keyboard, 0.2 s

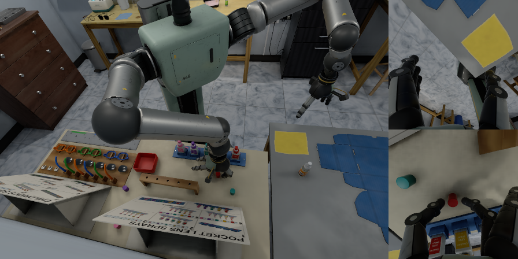R 11 768 339, -3 100 1, -91 -3 41, 32, tips 0 -26 145, 23 102 130, 0 24 146, -23 102 129. L 442 667 584, 0 100 1, -85 0 -52, 126, tips 0 76 145, 23 -74 147, 0 -74 147, -23 -74 147. Base. Camera 1557, -9 79 60, 99 12 0

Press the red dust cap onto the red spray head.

R> f1
